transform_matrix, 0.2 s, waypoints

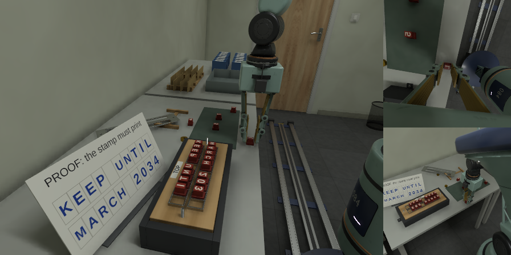R 460 -135 38, 0 0 -100, -100 -5 0, 27. Base. Camera 512 624 413, 18 -88 -43, -98 -21 3
matrix: 0.050 -0.999 -0.002 0.460 -0.999 -0.050 -0.003 -0.135 0.003 0.002 -1.000 0.038; gripper: 0.027
base: 0.000 0.000 0.000

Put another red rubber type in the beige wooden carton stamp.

gripper: 0.012
